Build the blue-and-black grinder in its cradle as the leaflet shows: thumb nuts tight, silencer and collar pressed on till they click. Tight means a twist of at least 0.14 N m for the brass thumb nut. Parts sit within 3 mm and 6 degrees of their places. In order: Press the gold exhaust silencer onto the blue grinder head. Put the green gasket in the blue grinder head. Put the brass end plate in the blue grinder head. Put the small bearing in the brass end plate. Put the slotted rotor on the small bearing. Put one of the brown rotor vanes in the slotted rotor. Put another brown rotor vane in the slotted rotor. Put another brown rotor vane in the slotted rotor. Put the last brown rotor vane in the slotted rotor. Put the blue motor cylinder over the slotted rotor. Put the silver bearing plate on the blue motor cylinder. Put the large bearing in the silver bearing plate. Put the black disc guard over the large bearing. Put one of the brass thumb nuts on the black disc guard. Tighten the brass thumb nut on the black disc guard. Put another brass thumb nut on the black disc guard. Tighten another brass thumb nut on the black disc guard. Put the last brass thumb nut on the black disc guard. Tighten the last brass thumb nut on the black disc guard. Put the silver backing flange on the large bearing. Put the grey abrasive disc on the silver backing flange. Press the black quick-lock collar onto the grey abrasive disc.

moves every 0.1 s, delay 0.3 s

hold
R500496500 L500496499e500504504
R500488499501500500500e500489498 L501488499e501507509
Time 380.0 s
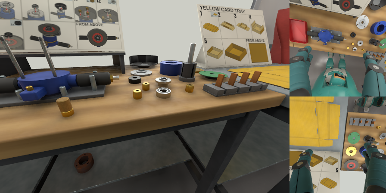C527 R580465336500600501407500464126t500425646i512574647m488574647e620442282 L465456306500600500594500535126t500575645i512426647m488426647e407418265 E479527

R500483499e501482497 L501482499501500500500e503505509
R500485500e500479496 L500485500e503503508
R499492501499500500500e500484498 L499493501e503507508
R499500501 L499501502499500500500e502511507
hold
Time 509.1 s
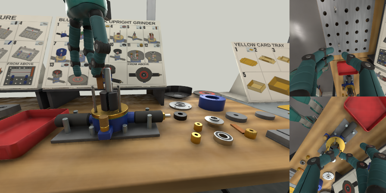C516 R471499304500600500424500565024t500496643i512564647m488509644e545437302 L376486281500600500507500600019t500519645i512482646m488482647e360442210 E494516

hold
R501502499503500502500
R502504498506500503500
R502504499505500502500
R500503500
hold
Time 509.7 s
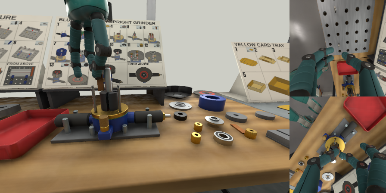C516 R471500304499600502424498565024t500496643i512564647m488509644e546437302 L376486281500600500507500600019t500519645i512482646m488482647e360442210 E494516

R500501500
hold
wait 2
R500505500
R500510500
R501512500
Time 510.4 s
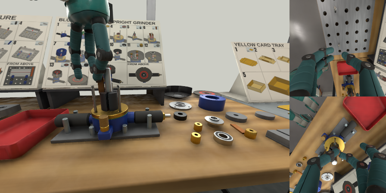C516 R471501304497600506424494565024t500496643i512564647m488509644e547437302 L376486281500600500507500600019t500519645i512482646m488482647e360442210 E494516

R501511500
R500507499
hold
hold
hold
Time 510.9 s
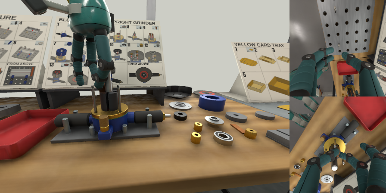C516 R472506304497600506424494565024t500496643i512564647m488509644e547440303 L376486281500600500507500600019t500519645i512482646m488482647e360442210 E494516

Rt500497500m500502500
Rt500498500
hold
Rt500497500m500502500
Rt500496501
Rt500496501m500502500
Rt500495502m500503500
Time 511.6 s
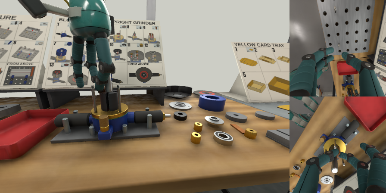C516 R472506304497600506424494565027t500494643i512564647m488511644e547440303 L376486281500600500507500600019t500519645i512482646m488482647e360442210 E494516

Rm500503502
Rt500497501m500501501
Rt500497501
Rt500495502m500500501
Rt500495502
R500499500t500494502
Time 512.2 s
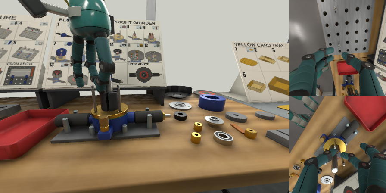C516 R472506304497600506424494565035t500487645i512564647m488514645e547440303 L376486281500600500507500600019t500519645i512482646m488482647e360442210 E494516

R500493500
R500485500t500497501
R500478501t500502499
R500474501t500504499
R500476501e501486495
R500481500
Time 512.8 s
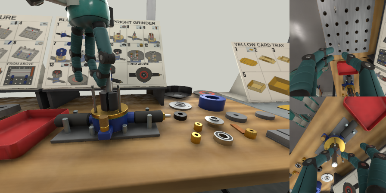C516 R472501304497600506424494565041t500482647i512564647m488515647e547438303 L376486281500600500507500600019t500519645i512482646m488482647e360442210 E494516

R500490500
R500497500
hold
hold
Rt500499500i500497501m500502500
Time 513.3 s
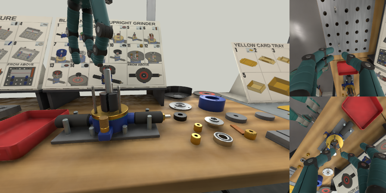C516 R472492304497600506424494565037t500486646i512564647m488515647e548433301 L376486281500600500507500600019t500519645i512482646m488482647e360442210 E494516

Ri500495501m500504501
Ri500495501m500505501
Ri500495501m500505501
Ri500495501m500505501
Ri500495501m500505501
Ri500495501m500505501
Ri500495501m500505501
Ri500495501m500505501
Ri500495501m500505501
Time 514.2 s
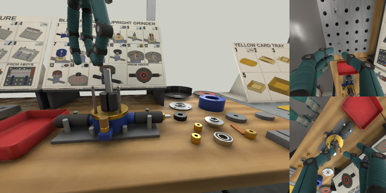C516 R472492304497600506424494565037t500485646i512555649m488523648e548433301 L376486281500600500507500600019t500519645i512482646m488482647e360442210 E494516

Ri500495501m500505501
Ri500495501m500505501
R501497500i500495501m500505501
R505485500i500495500m500505500
R512474500i500495500m500505500
R529481499i500495500m500505500
R545495498i500495500m500505500e544495497
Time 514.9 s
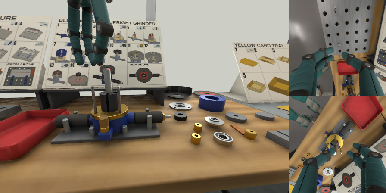C516 R472492304497600506424494565037t500485646i512547650m488531650e548433301 L376486281500600500507500600019t500519645i512482646m488482647e360442210 E494516

R553506497499500499500i500495500m500505500
R554512497i500495500m500505500
R553515497498499499500i500495500m500505500
R552514497i500495500m500505500
R552514497i500495500m500505500e549507482
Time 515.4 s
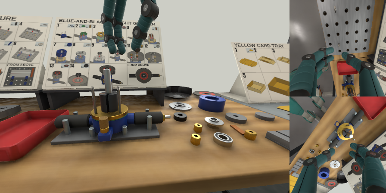C516 R493487302497600506424494565037t500485646i512539650m488539650e566430299 L376486281500600500507500600019t500519645i512482646m488482647e360442210 E494516

R553514497499500499500i500495500m500505500
R553514497i500495500m500505500
R552514498499499499500i500495500m500505500
R552514498i500495500m500505500
R552514497499500499500i500495499m500505499
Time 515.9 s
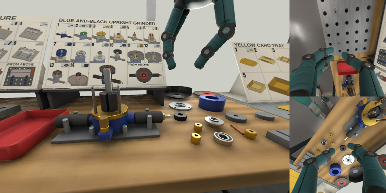C516 R519494301497600504423495564038t500485646i512533650m488545650e594435290 L376486281500600500507500600019t500519645i512482646m488482647e360442210 E494516

R552514497499500499500i500495499m500505499
R552514497499499499500i500495499m500505499
R552514497499499499500i500495499m500505499
R552514498i500495499m500505499
R552514498499500499500i500495499m500505499
